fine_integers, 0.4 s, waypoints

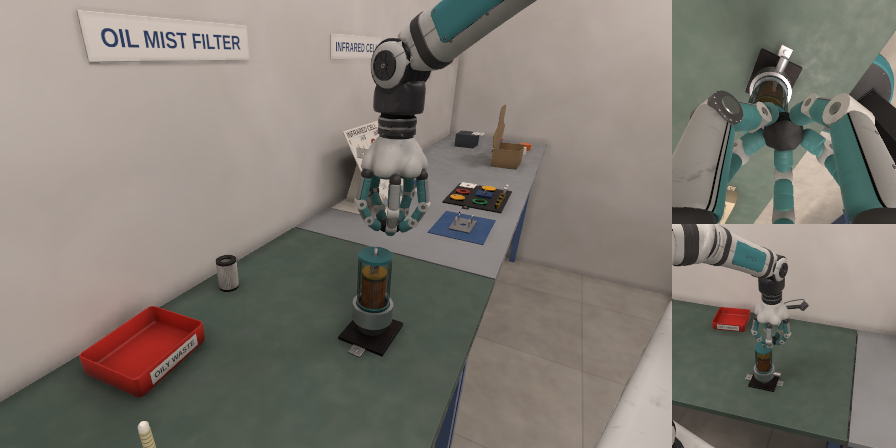R 537 5 218, 0 0 -100, -98 20 0, 30, tips 0 -21 145, 20 -6 145, 13 19 145, -15 19 145, -22 -8 145. Base. Camera 152 486 483, 67 -62 -40, -67 -74 1
53702,474,21795,19813,-24367,-4,2954,0,-2139,14523,2007,-598,14487,1256,1885,14511,-1472,1928,14541,-2204,-795,14520,0,0,0

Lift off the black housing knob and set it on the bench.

53728,-7266,16521,17828,-25839,-82,1471,0,411,12873,-1243,503,11986,-844,-1064,11911,627,-1222,11842,1196,605,11921,-38,-55,0
